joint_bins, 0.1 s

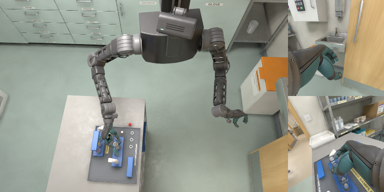R joints -24 43 5 119 11 -38 97, 500 -374 156, 57 48 -67, 65 -76 0, 20, tips 15 22 124, 15 72 125, 7 43 72, -10 40 64. L joints -10 23 -8 110 -37 -100 133, 415 458 94, 45 38 -81, 45 -88 -16, 41, tips 15 -19 124, 24 -75 125, 6 -75 125, -10 -40 66. Torso joints 511. Camera 848 -164 1570, -42 0 -91, 6 100 -3

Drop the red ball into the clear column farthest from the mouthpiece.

123 130 133 132 131 128 128 54 128 128 128 128 128 128 128 128 128 128 128 128 128 128 128 128 128 128 128 109 128 128 128 128 128 128 128 128 128 128 128 128 128
